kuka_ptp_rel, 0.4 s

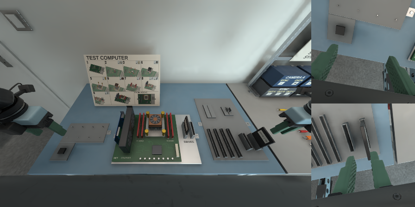R joints 103 94 -78 120 -89 90 -154, 357 -476 151, 0 1 -100, 0 -100 -1, 24. L joints 126 86 -95 133 -85 94 -133, 339 375 177, 0 -1 -100, 0 -100 1, 78. Torso joints 425. Base. Head 0 50. Camera 181 0 524, 64 0 -77, 0 -100 0

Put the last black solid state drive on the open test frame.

R: PTP_REL {A1 -3.32, A2 -0.90, A3 -2.27, A4 -2.19, A5 -2.59, A6 -4.93, A7 -1.30}
R: GRIP(20.9)
